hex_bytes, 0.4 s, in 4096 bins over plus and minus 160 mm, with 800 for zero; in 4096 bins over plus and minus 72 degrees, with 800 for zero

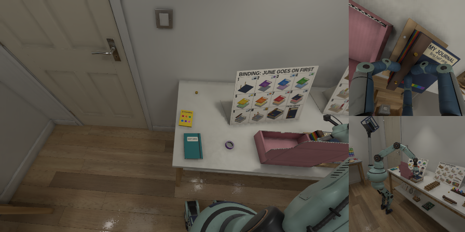R 729 652 271, 9 100 -3, 99 -9 -8, 22, tips 0 -23 132, 13 11 131, -13 10 131. Base. Head 0 56. Camera 726, 0 83 56, 100 0 0

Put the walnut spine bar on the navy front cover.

7FE80082E800800800F2E8007EF80E7FF8118017F78107FF800800800800800
